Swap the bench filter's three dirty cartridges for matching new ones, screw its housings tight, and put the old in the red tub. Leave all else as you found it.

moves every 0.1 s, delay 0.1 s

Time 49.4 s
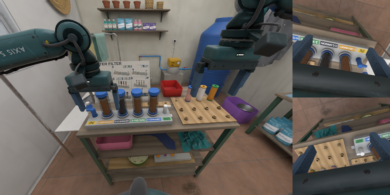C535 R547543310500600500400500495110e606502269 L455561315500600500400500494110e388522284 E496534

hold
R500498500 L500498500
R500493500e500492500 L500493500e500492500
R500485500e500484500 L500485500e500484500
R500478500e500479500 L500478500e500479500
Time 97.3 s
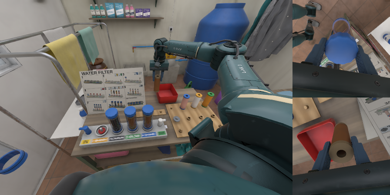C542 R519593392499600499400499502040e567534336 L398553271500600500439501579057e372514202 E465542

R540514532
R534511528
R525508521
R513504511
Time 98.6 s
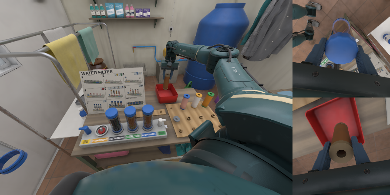C542 R537599406499600499400499502040e565538337 L398553271500600500439501579057e373514202 E465542

R510519500
R509531500
R503538501
R499537500
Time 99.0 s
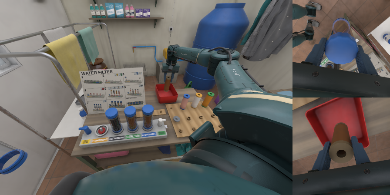C542 R540606406499600500400499502040e566541337 L398553271500600500439500579057e372514202 E465542

R499531500
R500523500
R500516500
hold
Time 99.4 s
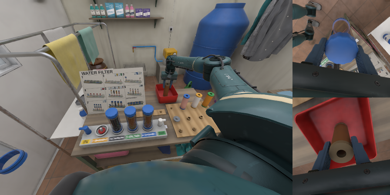C542 R540619406500600500400500502040e564547337 L398553271500600500439501579057e373514202 E465542

R500502500
hold
hold
R500501500500500500513
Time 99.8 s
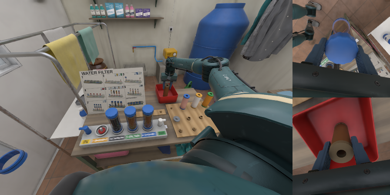C542 R540621406500600500400499502040e563548338 L398553271500600500439500579057e373514202 E465542

hold
R500500500
hold
R500492500
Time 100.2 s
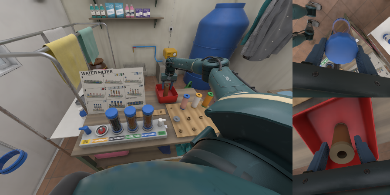C542 R540621406499600500400499502053e563548338 L398553271500600500439501579057e373514202 E465542

R500479500
R501469499
R503466498500501500500
R512469493500502500500
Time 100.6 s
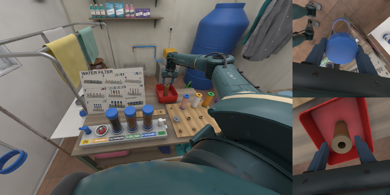C542 R540612405499600501400499502053e565545337 L398553271500600500439501579057e373514202 E465542

R523475485499503500500
R534482478499504500510e538489481
R540487475500504500500
R542492473500504500500
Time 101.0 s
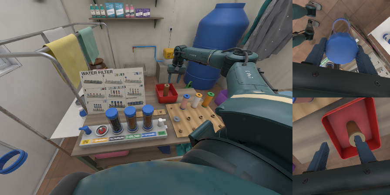C542 R550603399500600501400500507058e577540332 L398553271500600500439501579057e372514202 E465542

R542495472499504500500
R541497473499504500500
R542498473499505500500
R542499473500505500500
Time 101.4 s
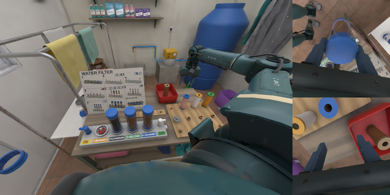C542 R568601387500600501401500513063e594541319 L398553271500600500439501579057e372514202 E465542

R542499473500504500500
R538500476499503500500
R530500480499503500500
R520500487
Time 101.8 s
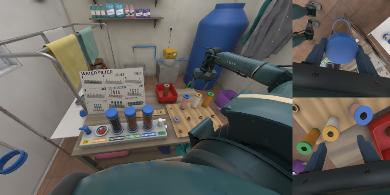C542 R584600376500600500402499519063e605544306 L398553271500600500439501579057e372514202 E465542

hold
R502500499
hold
hold
R501513501
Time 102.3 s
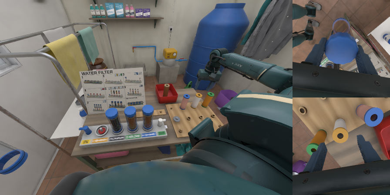C542 R588600373500600500402500520063e607545302 L398553271500600500439501579057e373514202 E465542

R502526502
R502536502
R501537501
R501532500
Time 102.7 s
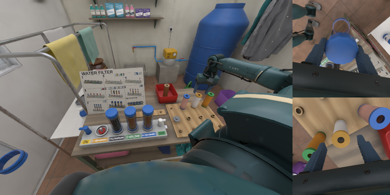C542 R588609374500600500402500520063e607545303 L398553271500600500439500579057e372514202 E465542

R501524500
R500513500
hold
R500500500
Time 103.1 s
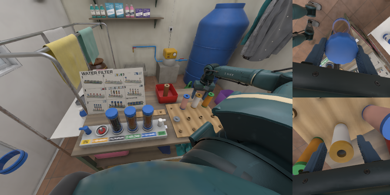C542 R589620374500600500402500520063e605545305 L398553271500600500439501579057e372514202 E465542

R500500500500501500460
R500500500500501500460
R500500500500500500460
R500500500500500500460
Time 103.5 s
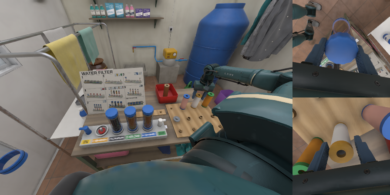C542 R589620374500600500402500520052e605545305 L398553271500600500439501579057e372514202 E465542

R500500500500500500461
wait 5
R500501500
hold
hold
R500485500e502503495
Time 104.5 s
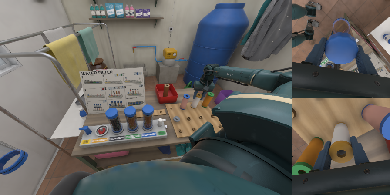C542 R588620374500600500402500520038e605545305 L398553271500600500439500579057e373514202 E465542

R500468500e504503493
R497454499500499500500e504503493
R493449498
R486449495500499500500
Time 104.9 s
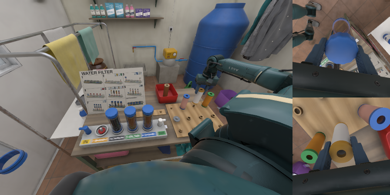C542 R588608374500600500402500520038e607545303 L398553271500600500439501579057e372514202 E465542

R478451493500498500500
R469458489499498500500
R461465487
R455472485499499500500
